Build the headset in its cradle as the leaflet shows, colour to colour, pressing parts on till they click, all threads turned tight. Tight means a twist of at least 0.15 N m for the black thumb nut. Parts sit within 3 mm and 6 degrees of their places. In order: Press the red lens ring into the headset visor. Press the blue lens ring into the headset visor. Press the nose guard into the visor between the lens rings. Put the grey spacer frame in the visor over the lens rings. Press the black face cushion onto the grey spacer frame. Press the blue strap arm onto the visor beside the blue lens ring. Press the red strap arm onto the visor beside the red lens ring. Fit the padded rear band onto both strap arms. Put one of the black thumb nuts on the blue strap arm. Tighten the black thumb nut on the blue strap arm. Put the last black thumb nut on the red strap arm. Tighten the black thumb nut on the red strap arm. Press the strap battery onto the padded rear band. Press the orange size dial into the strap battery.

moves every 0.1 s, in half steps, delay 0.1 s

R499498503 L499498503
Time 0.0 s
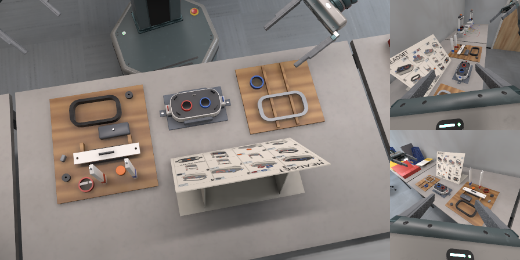C572 R402730389571553453433530432128e334763466 L568737386425544450442493581128e632736498

R501498502
R503498501
R505498497
R508498493501498497500
R513498490e505502481
R519498485501496497500e508502473
R524498482501496497500e508502466
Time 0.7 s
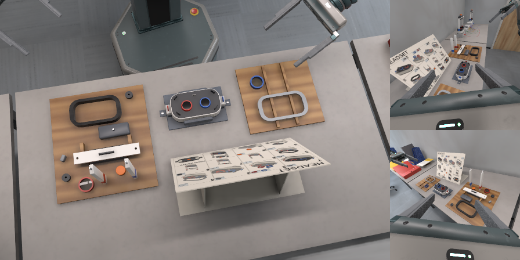C572 R404730387572552454434531432128e334763464 L568737386425544450442493581128e632736498

R528496477503496496500e508500461
R532496475503496496500e509498458
R536496471503496496500e510496453
R540496469503494496500e513494449
R545496466504494495500e513492445
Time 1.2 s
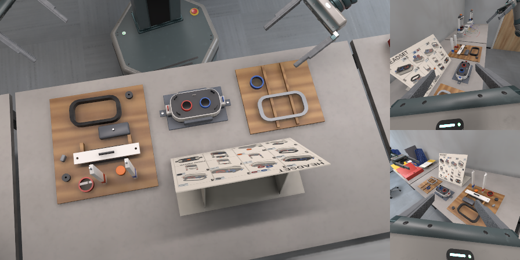C572 R411730382575551458437534430128e336763455 L568737386425544450442493581128e632736498

R548494464505494497500e513492442
R552496462503494498500e516486438
R555494460503494498500e517484436
R557496459504494500500e517480436
R559496458504494500500e517476433
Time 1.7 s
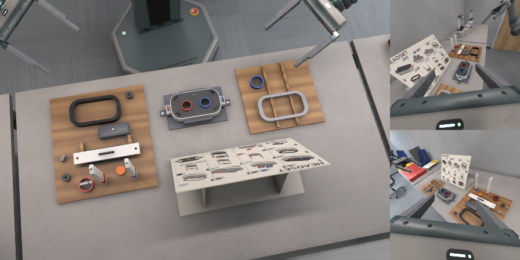C572 R422729373577552463441538429128e339760442 L568737386425544450442493581128e632736498

R559496458504496503500e517472433
R559498458505496504500e517470433
R559498458503496505500e517464433
R558498456504498507500e517462436
R555500455502500508500e518456437
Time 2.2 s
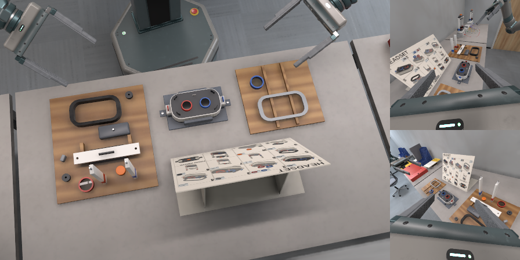C572 R433729365577555467442538428128e343753429 L568737386425544450442493581128e632736498

R553502456503500510500e516450438
R548504455503502510500e514450444
R544506455502504512500e513444445
R536510454501506513500e512448452
R529510454502506515500e509440454
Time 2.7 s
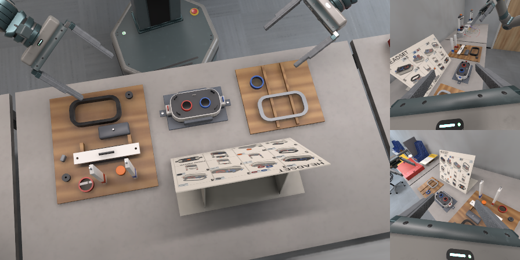C572 R445731354571562468438535430128e345742417 L568737386425544450442493581128e632736498

R521512452502508515500e507442459
R512512452500510516500e506440465
R504514450500512516500e504442470
R498514451497512515500e502444476
R488516450498514517500e500444479
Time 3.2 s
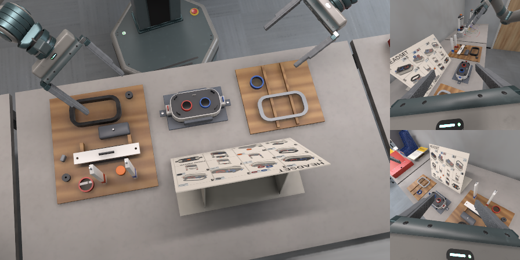C572 R447734343561570464430528434128e346730410 L568737386425544450442493581128e632736499

R482514451497514515500e499444482
R474514450497516515500e500442484
R468514451497516515500e498444488
R462514453497518515500e494450494
R456514454497518515500e494454497
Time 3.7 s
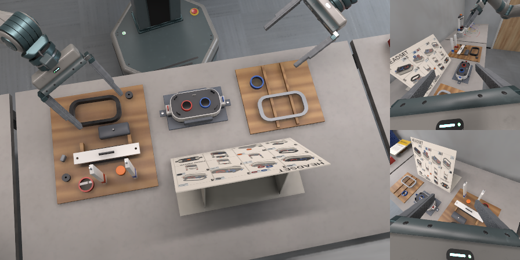C572 R443737333549576457421519442128e345718407 L568737386425544450442493581128e632736498

R452512456496518514500e495456498
R450510459496516514500e492462502
R446508461495516512500e496460500
R445508464497516511500e491468505
R447508468497516511500e493472504
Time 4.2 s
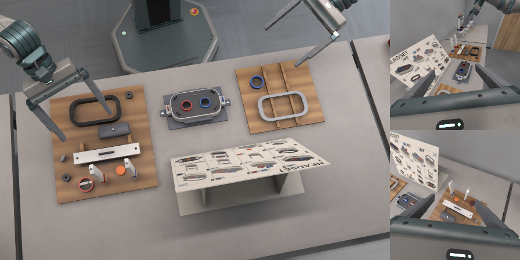C572 R433740325537579451414510451128e343709408 L568737386425544450442493581128e632736499

R447506470497514511500e495470503
R450506476496514509500e497474502
R453504478498512508500e492478507
R457504481497512506500e495480503
R461502483498510505500e497482502
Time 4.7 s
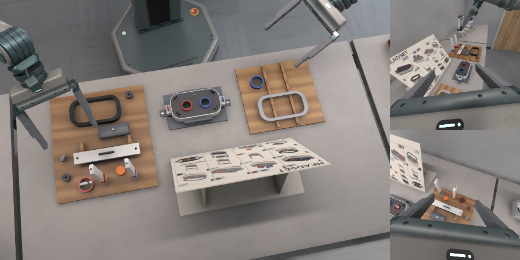C572 R422742318526580446408503460128e341704410 L568737386425544450442493581128e632736498

R465502487498508505500e497488502
R472500491497506504500e498492501
R478500494499506503500e499496498
R484498495e502498499
Re503500496
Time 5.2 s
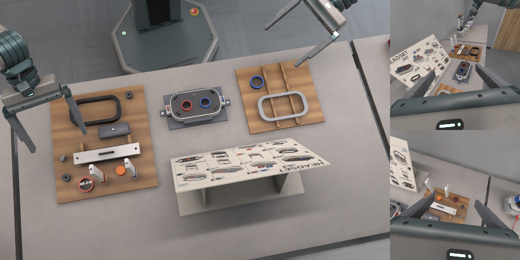C572 R417742315522580444407501464128e341702411 L568737386425544450442493581128e632736499

R496498500
R499498503498500501500
R499498503
hold
hold
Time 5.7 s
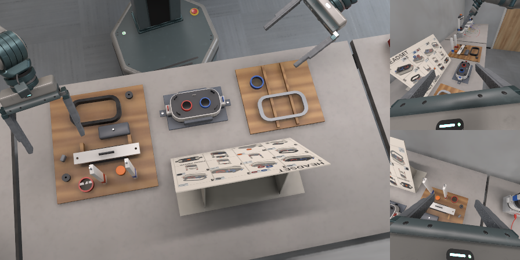C572 R416742315521580444406500465128e340702411 L568737386425544450442493581128e632736499

hold
hold
R500496504
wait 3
R495502516 L515508515501500497500
R491514525500498500491 L528526526504502491486
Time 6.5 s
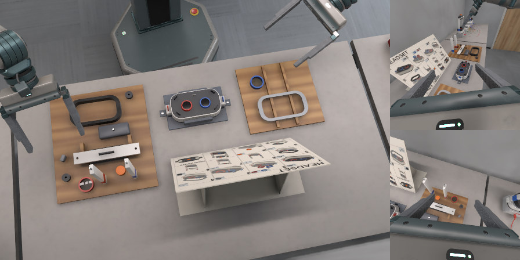C572 R416742316521580444406500465128e340702412 L568738386425544450442493581128e632736499

R492548511500496500500 L522574527510504481500
R501586486500492500482 L505620520515508469478
R510618460500488500500 L488658511520508461500
R514632447500486500481e530532467 L481674506521510456479
R514636444500486500500 L481676506523510455500
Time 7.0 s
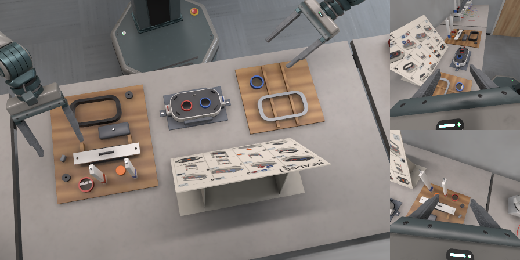C572 R416760312524580446409500459082e341707411 L570761389434563459445496583071e631738498

R514632447500486500484 L482668508521510456492
R514628451500488500500 L483652507517508461500
R513622454498488501497 L485632506514506467500
R513610458498490501500 L488606502510504476500
R512596464497492499500 L489580501
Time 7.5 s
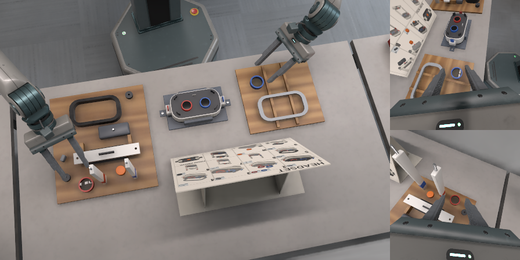C572 R419788301529580448413500451063e349716404 L566794390451583472449500586063e626744490

R510576474 L491548500
R506558483
R506534490
hold
hold
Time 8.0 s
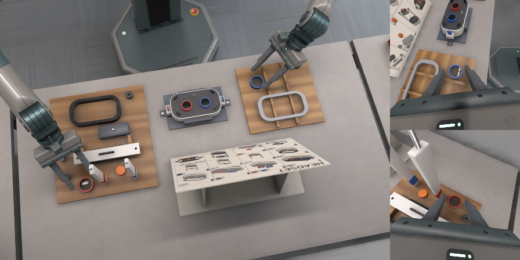C572 R420798297531580448414500449063e353721401 L565798390453584472449500586063e625747489

R501498502
hold
L501498502
hold
hold
L502496503
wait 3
R502514499
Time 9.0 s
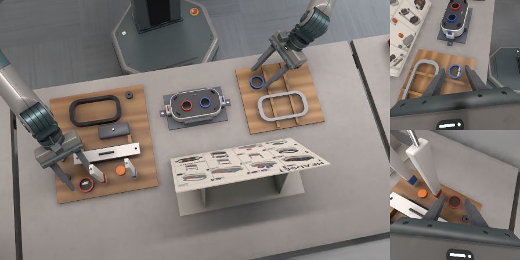C572 R420798297530580448414500450063e354721401 L565798390453584472449500586063e625746489

R504528495
R505538493
R505534493
R503522496
R504508500500498500474
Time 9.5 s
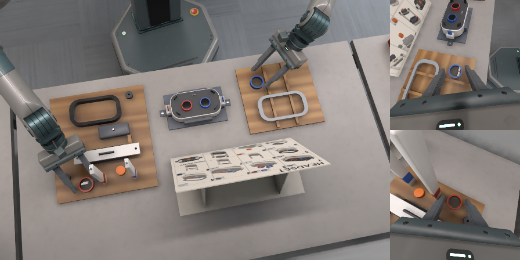C572 R421805296531580448414500449063e356724399 L565798390453584472449500586063e625746489

hold
R501498502
hold
R499492503
R498468508e496484497
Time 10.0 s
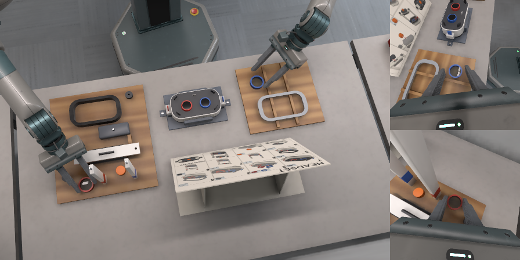C572 R421805296531580449414500449047e357725399 L565798390453584472449500586063e625746489

R496440518e480468509
R503416546500492500500
R514410582501480502500
R532428618500464500500
R545452642500450500500
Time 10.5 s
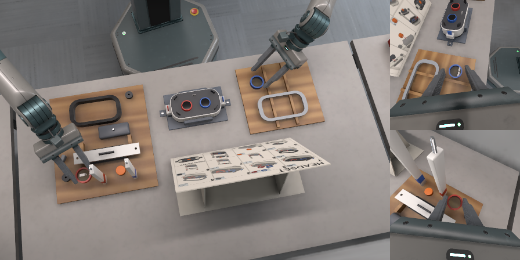C572 R423791306535580451419499442047e348717405 L565798390453584472449500586063e625746489

R553472656502442499500
R559480662502438499500
R563480662502438499500
R571482660502436499500
R587482651502436499500e496494505
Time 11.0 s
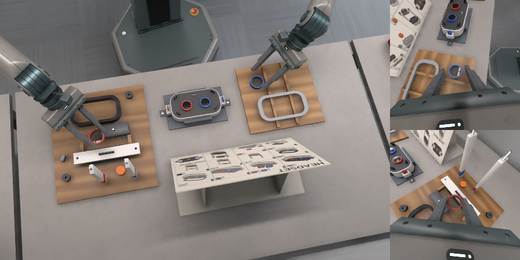C572 R436786341553580471453499412047e338714415 L565798390453584472449500586063e625746489

R604482637502438499500e514500483
R623480612502446499500e539504455
R638480587502458499500
R650480558502472499500
R656482537
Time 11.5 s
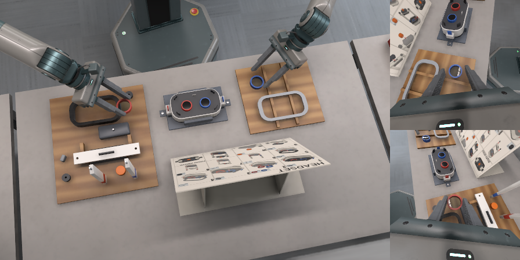C572 R462782360559580490483500402047e345715407 L565798390453584472449500586063e625746489

R660484523
R660486516
R655492511e626520418
R646502510e623520429
R622522509
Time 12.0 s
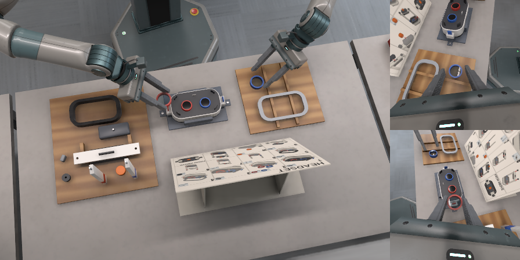C572 R491781362559580491484501401047e369719390 L565798390453584472449500586063e625746489

R593540507
R556552505
R527550503
R508534502
hold
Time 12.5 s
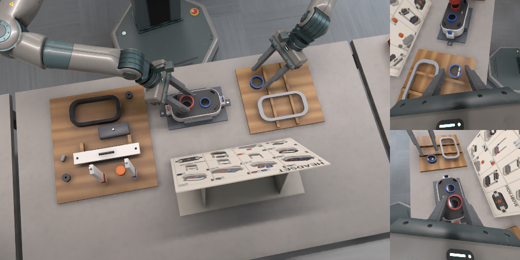C572 R504790363559580491484500401047e380726385 L565798390453584472449500586063e625746489

hold
hold
hold
R498502501 L495514498
R498508501498500501500 L488530495e491510491
R498514501 L485538494
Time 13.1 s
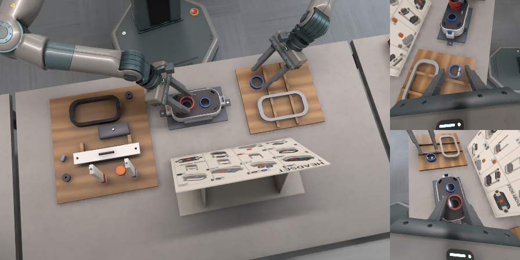C572 R504792363559580490484500401047e381726385 L564801389452583472449500586063e625747489

R498516501 L488534495
R497520504 L492522498
R497520504 L496510500499500498474
R499522503
R498522501
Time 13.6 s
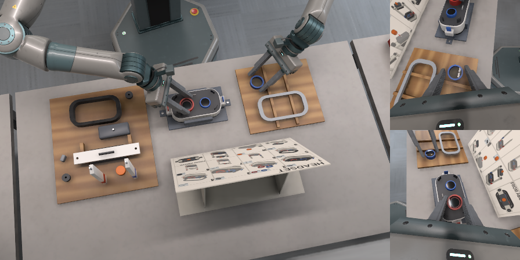C572 R503795363559580490484500401047e381728386 L563805389453584472449500586047e623749488

R498530501
R498538501
hold
hold
R497536504501500506500
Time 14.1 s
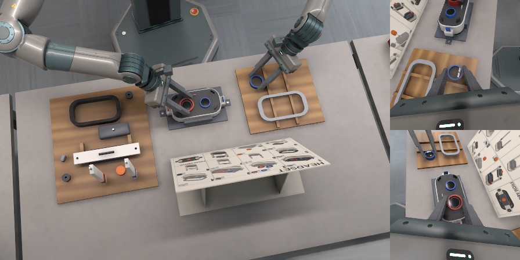C572 R503795363561578489483500401047e380730387 L563805389453584472449500586047e623749488

hold
hold
hold
hold
hold
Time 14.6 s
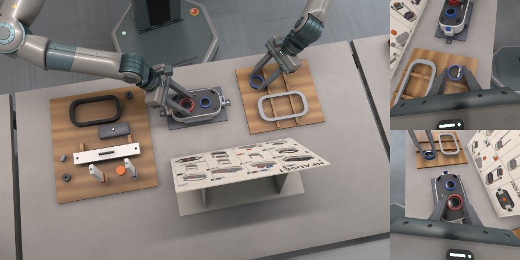C572 R504796363561579489483499401047e380730387 L563805389453584472449500586047e623749488

L499500498
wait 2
R497516504 L499500498
R497504504
R497500504
R497500504503500505511e509488492 L500500500
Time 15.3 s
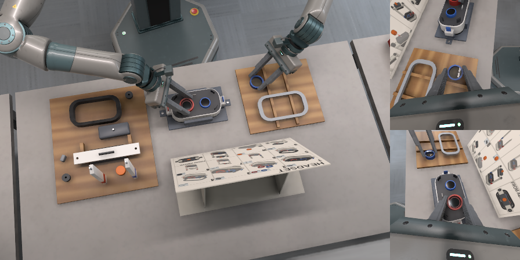C572 R504796363560579489484499401046e381730386 L563805389453584472449500586047e623749488

R499500503502500503500
R499500503
hold
R497494502 L498496501
R480474505 L498472501
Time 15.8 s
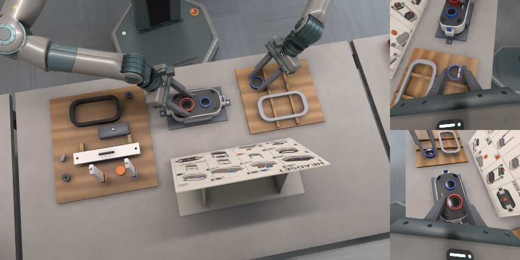C572 R503796363559580490483500401057e381728386 L563805388453584472449500586047e623749488

R456450504500502500500 L492446498
R420436492500514500500 L463424484498502501500
R388438480500528500497 L428422469500506500500
R372458459500546500500 L396432453500512500500
R367482446500560500495e412482552 L376442443500514500500
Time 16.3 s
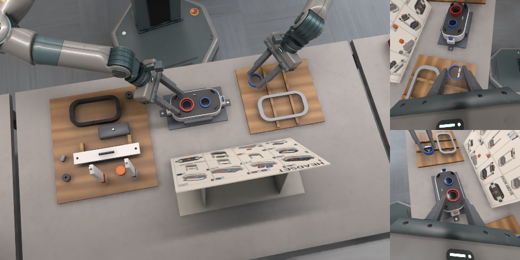C572 R490786361557580484474500403054e366722392 L556794385452584473451500587047e621746479

R370500440501568502500e428492547 L368450436500514500500
R372506439501572502495e438496544 L368456436500514500500
R374508438501574502500e449502540 L370466440498514501500
R371508437500574500495e454498537 L376476443498514501500
R370508440500574500500 L394494449498512501500
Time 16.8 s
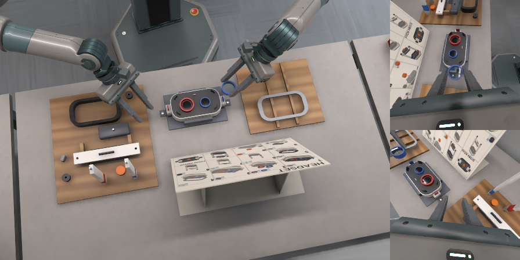C572 R461787347541581458428500430039e353721401 L528784371449584479461500592047e606744456

R371506442499574503496 L414516461
R369506443501574502500 L447532475498506501500
R370508444501574502495 L474540490e474516487
R368508445501574502500 L492530498
R369510447499572503495
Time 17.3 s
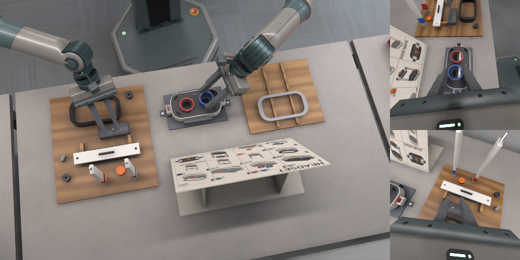C572 R434789335514582445403501476030e347721406 L516790365448583481465500594047e597747449

R367510446499572503500e498500501
R367514446501572502500
R375518449500562500500
R387522453500548500500
R412528462498530501500
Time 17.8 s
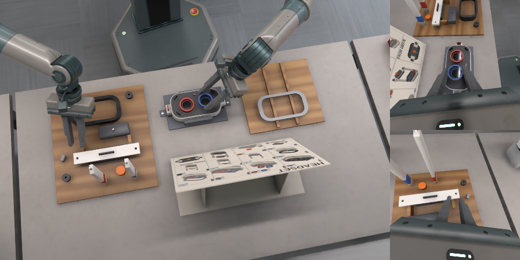C572 R410792324490582444402500519025e346721408 L516791365448583480465500594047e597747449

R440532471
R470524483
hold
hold
L502498503
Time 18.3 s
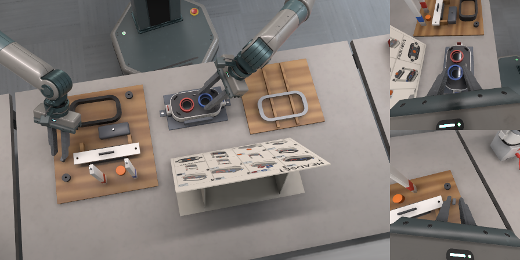C572 R400797319484582445404500528025e346723408 L516791365448583480465500594047e597747449

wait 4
L502498503
R504496503
hold
L500498504
hold
hold
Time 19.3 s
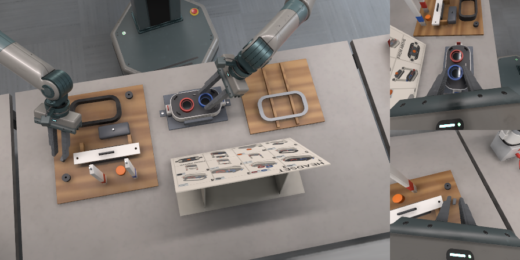C572 R400797319484582445404500528025e346723408 L516791366448583480465500594047e597747449

hold
R499514498 L502502503502500499500
R499530494 L502506503
R498540492 L501512502
R498534492 L501516502
R498522497 L499518503
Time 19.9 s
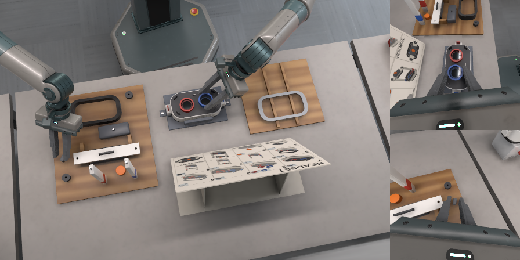C572 R400802318484582445404500528025e347725408 L516792366449584481465500594047e597748449

R500510500500500500474 L500520504
L500522504
L501524502
L502530503
L502536503
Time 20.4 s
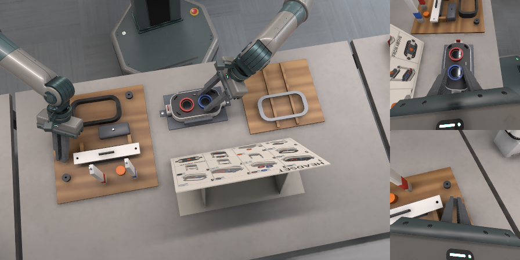C572 R399804318484582445404500528011e347726407 L516795366448583480465500594047e596749450

L502538503
hold
hold
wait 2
R501498497
hold
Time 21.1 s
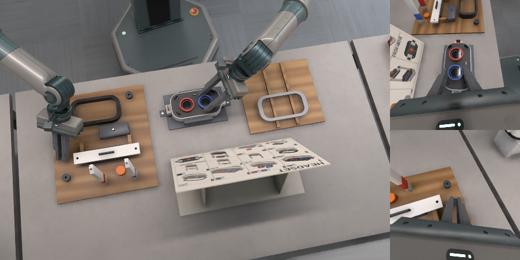C572 R399804318484582445404500528011e348726407 L516795366447582480466501594047e596750451

R501500497
hold
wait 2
L500518504
L500504504
L500500504
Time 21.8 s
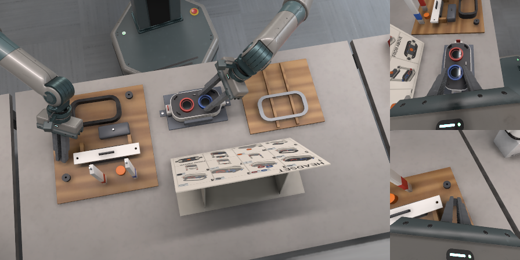C572 R399804317484582445404500528011e348726407 L516795366447583480465500594047e596750450

L500500504503498496511
hold
hold
L501494502500500500500
R502494503 L504492503
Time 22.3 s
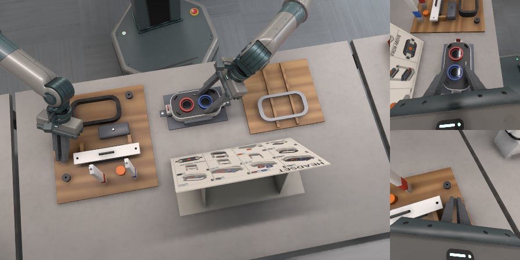C572 R399804317484582445404500528011e347726407 L516795366449584481465500594058e596749450

R503468510 L517472506
R512436516500498500500e493472499 L539452512500500500504
R544414533500488500500 L581450514498504501500
R577412548500472500500 L621464512498506501515
R607436557500454500500 L651484507499510503500e555474540
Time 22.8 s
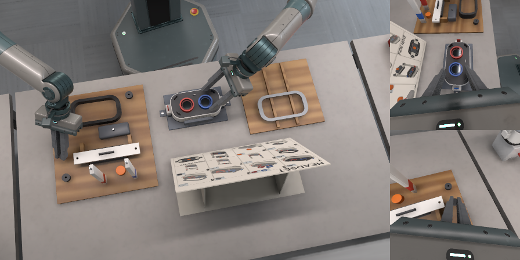C572 R405793321487582444402500522011e346721408 L527788367448584481466500594077e603746454

R624462557500440500500 L663496500499512503515e548474537
R627484555500432500500 L666504498500514504500e540476530
R625492556500430500500 L666508498499514503514
R625492556502428499500 L667510500499514503500
R625490559502428499500 L663514500499514503503
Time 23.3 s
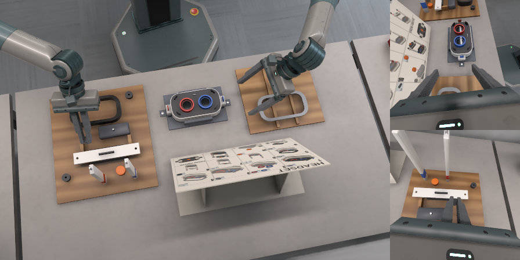C572 R430789332513582444403499477011e346720407 L560789367445582486475500597106e611741460

R625490559499426498500e518498483 L648518502499512503500
R623492560499428498500e524498477 L625522501499510503500
R623492560499428498500e530498472 L591528502498506501500
R622494562502428499500e538500465 L560534501
R620492563502428499500e545500461 L531528503
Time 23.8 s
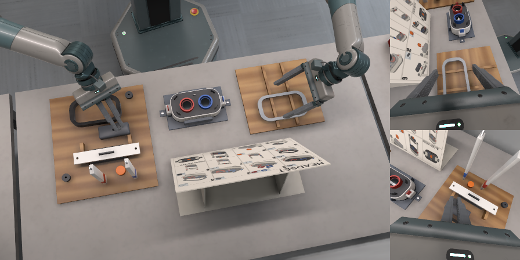C572 R453787343536582456423499436011e351720403 L584793367442581489481500598109e611738459

R619492564500428500500e552500457 L515516503
R619490564499428498500
R619492564499426498500
R617494565500426500500 L499500503
R615494566500428500500
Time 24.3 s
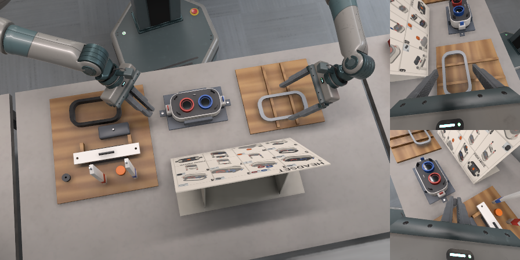C572 R480786357554582483470500405011e362720394 L587796367442581489481500598109e611738458

R618496567500428500500
R619498569500432500500e603510447
R614504564499444498500e606512452
R601510558499460498500
R576520542500476500500
